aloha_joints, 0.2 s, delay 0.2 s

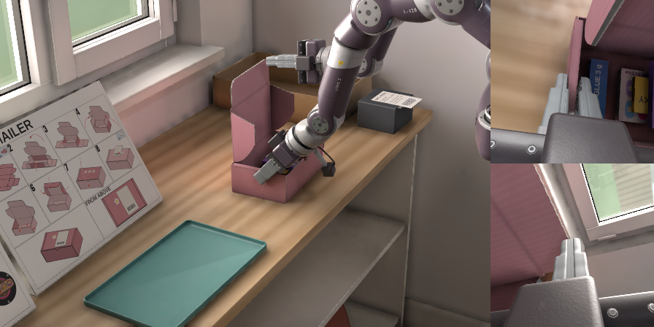R joints -23 38 41 80 28 -64 -89, 643 -40 273, 99 -3 -13, 12 -18 98, 0. L joints -11 50 44 68 13 -25 -6, 596 111 59, 67 -3 -74, -4 -100 0, 13. Torso joints 758. Base. Camera -131 1570 877, 42 -80 -44, -89 -46 -2
[-0.183, 0.881, 0.768, 1.191, 0.220, -0.436, -0.096, 0.14, -0.407, 0.661, 0.718, 1.390, 0.484, -1.109, -1.560, 0.00, 0.758, 0.000, 0.000, 0.000]

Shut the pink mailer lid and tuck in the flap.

[-0.183, 0.881, 0.768, 1.191, 0.219, -0.435, -0.094, 0.00, -0.403, 0.737, 0.673, 1.304, 0.446, -1.146, -1.758, 0.00, 0.758, 0.000, 0.000, 0.000]
